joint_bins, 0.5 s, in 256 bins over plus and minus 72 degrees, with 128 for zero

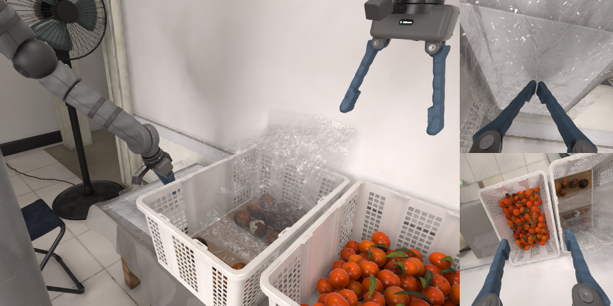R joints 48 68 -46 88 113 -114 58, 503 -517 484, 0 0 -100, 11 99 0, 124. L joints 33 8 -80 43 27 -43 78, 531 103 56, 41 0 -91, 1 100 0, 2. Camera -20 -623 624, 69 59 -42, 66 -75 3

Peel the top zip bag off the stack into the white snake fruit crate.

128 128 128 128 128 128 128 255 130 150 135 183 144 85 141 10
